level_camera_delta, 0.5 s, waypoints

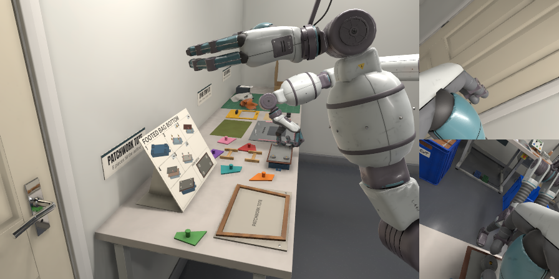R 386 588 1397, -1 100 -2, 88 0 -47, 14, tips 24 34 134, 26 83 135, 9 54 92. L 18 49 672, -73 9 68, 66 -19 73, 119, tips 21 14 152, 30 -130 154, 6 -130 154. Base. Camera 636, 0 36 93, 100 1 0

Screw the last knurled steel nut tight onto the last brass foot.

R500499502502492499497t500503499i500497500m500500500 L501499500500500500500t500500500i500500500m500500500 B500500500
